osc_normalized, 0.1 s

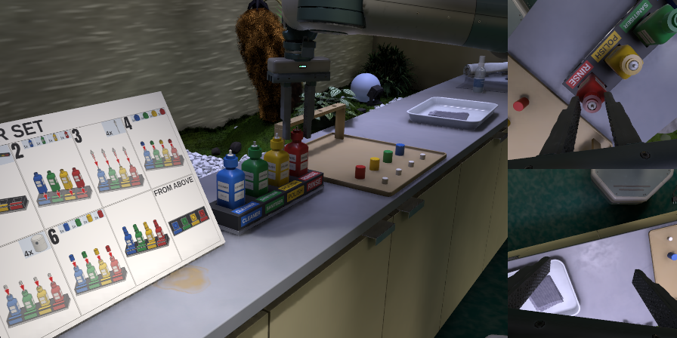R 481 -260 309, 0 0 -100, 14 99 0, 128. L 521 435 135, 0 0 -100, 40 92 0, 37. Base. Camera -354 1265 458, 74 -60 -32, -63 -78 1

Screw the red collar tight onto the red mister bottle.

[0.000, 0.000, 0.000, 0.000, 0.000, 0.000, -1.00, 0.000, 0.000, 0.000, -0.001, 0.001, 0.290, 0.41, 0.000, 0.000, 0.000]
